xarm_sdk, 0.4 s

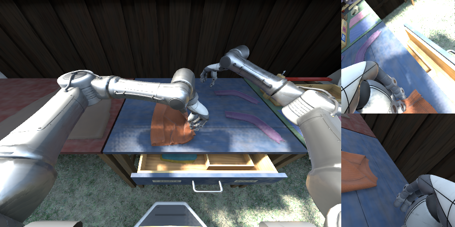R 805 -237 913, 4 4 -100, 82 57 6, 49, tips 13 18 134, 25 83 135, 6 84 135, -11 84 131. L 469 -104 877, 0 22 -98, 0 98 22, 0, tips 18 -48 132, 27 -60 137, 6 -58 135, -11 -53 132. Base. Head 0 45. Camera 138 -1 1302, 70 0 -71, 0 -100 0
right.set_servo_cartesian([804.8, -236.6, 913.5, 176.8, -0.2, 125.1])
right.set_gripper_position(403)
right.move_thumb(13.3, 18.2, 134.2)
right.move_index(24.7, 83.3, 135.2)
right.move_middle(6.3, 84.0, 135.1)
right.move_ring(-11.2, 84.2, 131.2)
left.set_servo_cartesian([468.7, -104.2, 876.7, 167.5, -0.1, 179.9])
left.set_gripper_position(0)
left.move_thumb(18.3, -48.3, 132.3)
left.move_index(26.7, -60.4, 136.8)
left.move_middle(6.4, -58.4, 135.1)
left.move_ring(-11.2, -52.6, 131.9)
base.move(0.0, 0.0, 0.0)
head.move(0.1, 45.0)

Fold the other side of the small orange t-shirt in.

right.set_servo_cartesian([804.9, -236.9, 913.3, 176.8, -0.2, 125.1])
right.set_gripper_position(404)
right.move_thumb(13.7, 18.1, 134.2)
right.move_ring(-11.1, 83.9, 131.2)
left.set_servo_cartesian([467.0, -129.0, 876.6, 167.9, -0.2, 179.9])
left.move_thumb(22.3, -81.8, 113.0)
left.move_index(19.4, -33.0, 123.6)
left.move_middle(5.7, -46.4, 128.9)
left.move_ring(-11.2, -53.1, 131.7)
base.move(0.0, 0.1, 0.0)
head.move(-0.1, 44.9)
